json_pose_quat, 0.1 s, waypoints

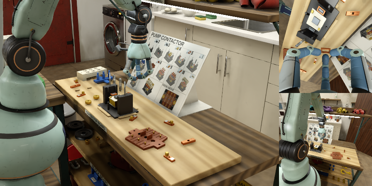R 394 -22 154, -1 -1 -100, 100 8 -1, 13, tips 0 -21 133, 17 12 133, -2 1 129. Base. Camera -238 -1069 589, 48 79 -37, 86 -52 0
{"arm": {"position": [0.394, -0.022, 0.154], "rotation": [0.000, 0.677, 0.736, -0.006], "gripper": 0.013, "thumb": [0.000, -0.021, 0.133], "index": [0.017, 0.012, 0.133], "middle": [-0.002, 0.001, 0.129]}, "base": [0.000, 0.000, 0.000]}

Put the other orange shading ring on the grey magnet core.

{"arm": {"position": [0.380, -0.013, 0.162], "rotation": [-0.005, 0.453, 0.892, 0.002], "gripper": 0.000, "thumb": [0.000, -0.017, 0.131], "index": [0.013, 0.006, 0.130]}, "base": [0.000, 0.000, 0.001]}
